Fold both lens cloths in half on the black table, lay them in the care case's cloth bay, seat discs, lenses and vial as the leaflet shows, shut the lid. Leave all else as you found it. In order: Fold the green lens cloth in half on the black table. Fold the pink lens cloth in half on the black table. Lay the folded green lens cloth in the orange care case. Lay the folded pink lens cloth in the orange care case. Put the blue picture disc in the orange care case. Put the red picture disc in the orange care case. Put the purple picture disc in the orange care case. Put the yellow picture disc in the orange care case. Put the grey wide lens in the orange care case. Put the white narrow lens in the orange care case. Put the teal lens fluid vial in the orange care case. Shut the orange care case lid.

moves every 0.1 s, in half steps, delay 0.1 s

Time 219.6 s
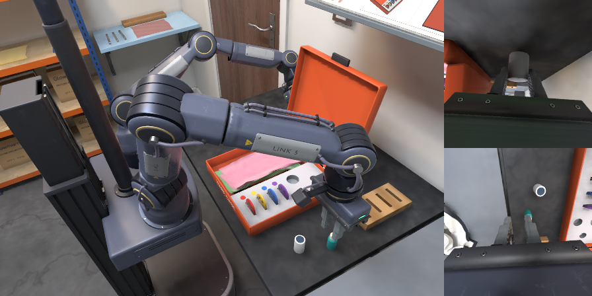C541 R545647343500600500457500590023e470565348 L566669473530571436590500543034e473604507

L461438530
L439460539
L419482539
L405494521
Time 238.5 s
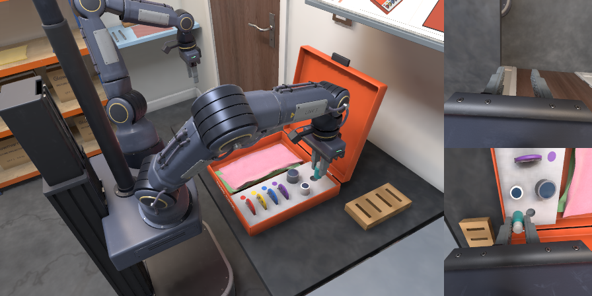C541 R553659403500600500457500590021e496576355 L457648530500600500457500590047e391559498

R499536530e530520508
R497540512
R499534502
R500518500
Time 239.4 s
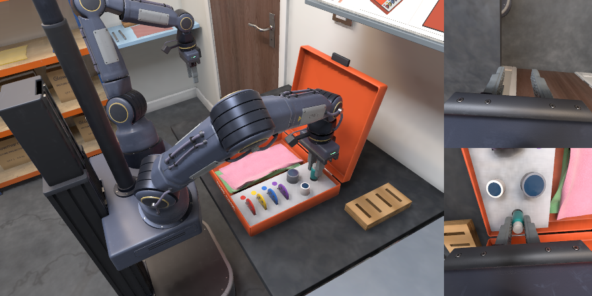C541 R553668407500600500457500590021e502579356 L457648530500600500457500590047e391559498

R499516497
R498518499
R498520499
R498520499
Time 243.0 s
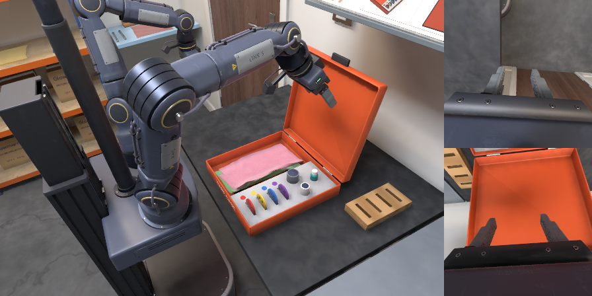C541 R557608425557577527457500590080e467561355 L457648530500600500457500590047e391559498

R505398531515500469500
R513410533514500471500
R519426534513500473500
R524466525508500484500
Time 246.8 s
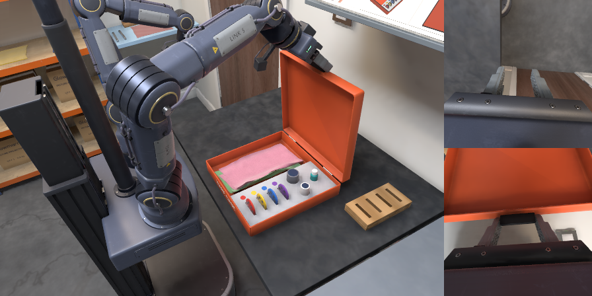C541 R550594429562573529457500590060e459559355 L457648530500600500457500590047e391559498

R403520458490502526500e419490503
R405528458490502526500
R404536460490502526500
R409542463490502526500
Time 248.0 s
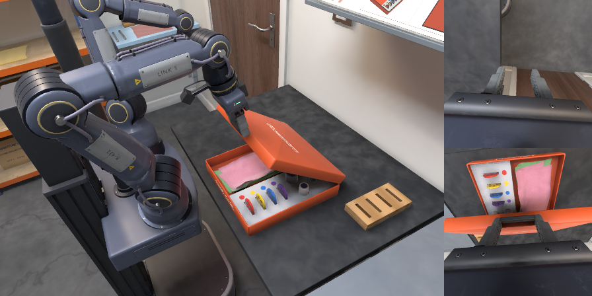C541 R497624404517598508458500591060e423562355 L457648529500600500457500590047e391559498

R447588477489500528500e514494507
R456590481490500526500e530490508
R461590484490498526500e549486504
R470586488490498522500e565486503
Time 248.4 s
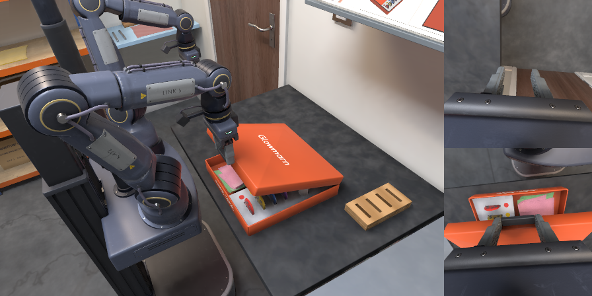C541 R487643400499600500458500591060e428560356 L456648530500600500457500590047e391559498

R478580491492500521500e577486502
R485564495494500517500
R488552497496500513500
R488548497495500511500
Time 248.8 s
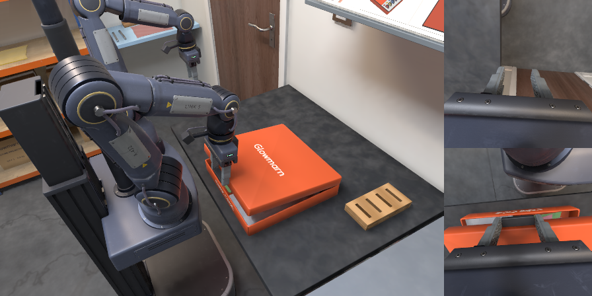C541 R483658398486599494458500591060e444558356 L457648530500600500457500590047e391559498

R490546497496500513500
R490540497496500513500
R492532498497500510500
R494518499
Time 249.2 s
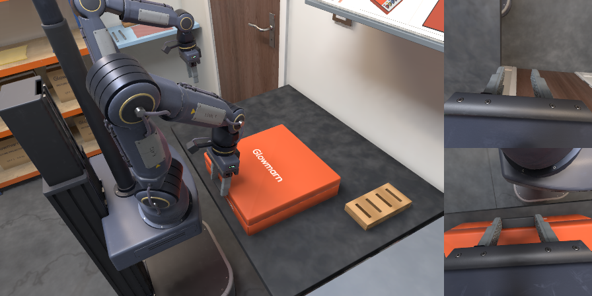C541 R482666398480598491458500591060e456559355 L457648530500600500457500590047e391559498

R496512500500500504500
hold
hold
R496510500501500503520
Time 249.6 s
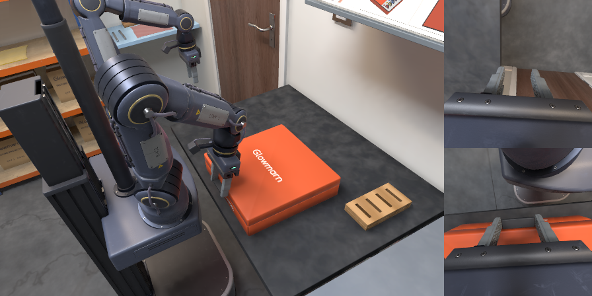C541 R482667398478597490458500591060e459559355 L457648530500600500457500590047e392559498

hold
hold
hold
hold
R498502499
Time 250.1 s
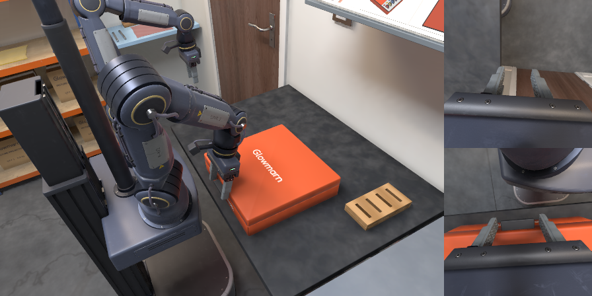C541 R481668398478597490458499591080e461560355 L457648530500600500457500590047e391559498

R500496500
R500480500
R500462500
R504448502
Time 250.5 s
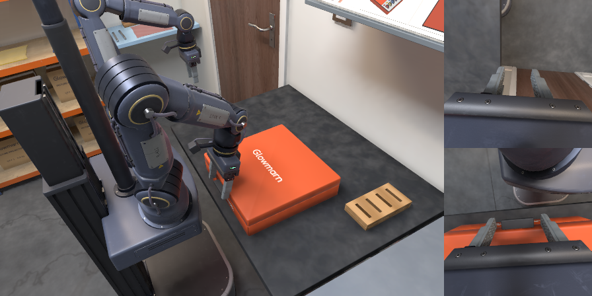C541 R481664398477597490458499591080e456559355 L457648530500600500457500590047e391559498

R513442504
R531434513
R546428520
R553428523
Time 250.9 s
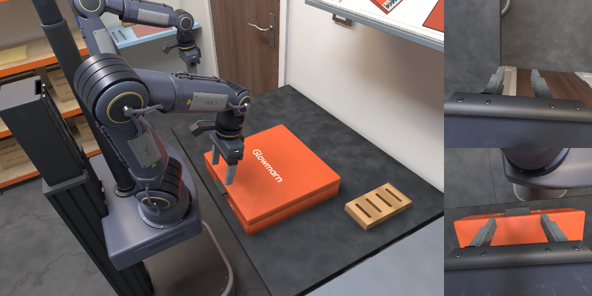C541 R488650400478597491458499591080e452558355 L457648530500600500457500590047e391559498

R552432525
R540448519
R526466510
R513484504
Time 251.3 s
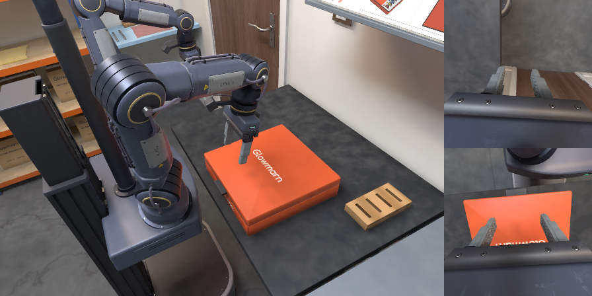C541 R496639404477597491458499591080e458559355 L457648530500600500457500590047e391559498

hold
hold
hold
hold
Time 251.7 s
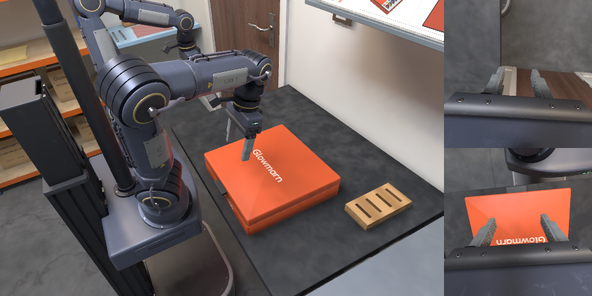C541 R497638405477597490458499591080e460559355 L457648530500600500457500590047e391559498

R498498499
hold
hold
hold
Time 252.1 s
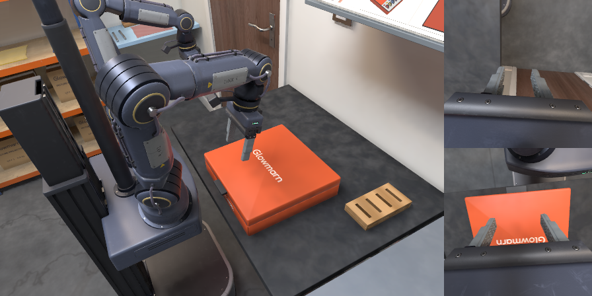C541 R497638405477597490458499591080e459559355 L457648530500600500457500590047e391559498

R498500499
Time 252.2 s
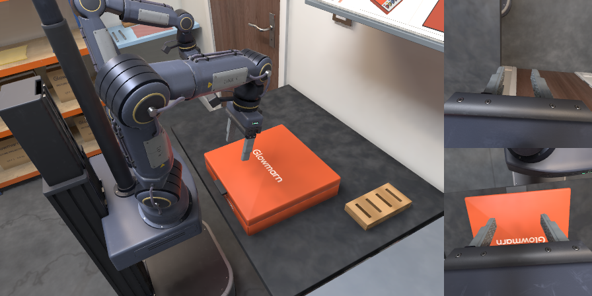C541 R497638405477597490458499591080e459559355 L457648530500600500457500590047e391559498

done
